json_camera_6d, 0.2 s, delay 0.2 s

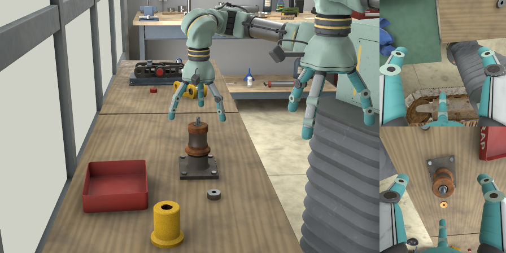R 25 -43 1329, 0 94 35, -81 -20 56, 142, tips 0 -80 147, 70 41 147, -71 41 147. L 238 -15 842, 0 94 35, -46 -31 83, 142, tips 0 82 147, 71 -41 147, -71 -41 147. Base. Camera 1448, 0 -94 -34
{"right": {"position": [0.025, -0.043, 1.329], "rotation": [-0.593, 0.279, -0.755, -0.806, -0.205, 0.556], "gripper": 0.142, "thumb": [0.000, -0.080, 0.147], "index": [0.070, 0.041, 0.147], "middle": [-0.071, 0.041, 0.147]}, "left": {"position": [0.238, -0.015, 0.842], "rotation": [-0.886, 0.160, -0.435, -0.464, -0.306, 0.831], "gripper": 0.142, "thumb": [0.000, 0.082, 0.147], "index": [0.071, -0.041, 0.147], "middle": [-0.071, -0.041, 0.147]}, "base": [0.000, 0.000, 0.000]}

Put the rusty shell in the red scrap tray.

{"right": {"position": [0.024, -0.037, 1.332], "rotation": [-0.593, 0.280, -0.755, -0.805, -0.206, 0.556], "gripper": 0.129, "thumb": [0.000, -0.069, 0.147], "index": [0.061, 0.035, 0.147], "middle": [-0.061, 0.035, 0.147]}, "left": {"position": [0.238, -0.016, 0.842], "rotation": [-0.886, 0.159, -0.436, -0.464, -0.307, 0.831], "gripper": 0.142, "thumb": [0.000, 0.082, 0.147], "index": [0.071, -0.041, 0.147], "middle": [-0.071, -0.041, 0.147]}, "base": [0.000, 0.000, 0.000]}
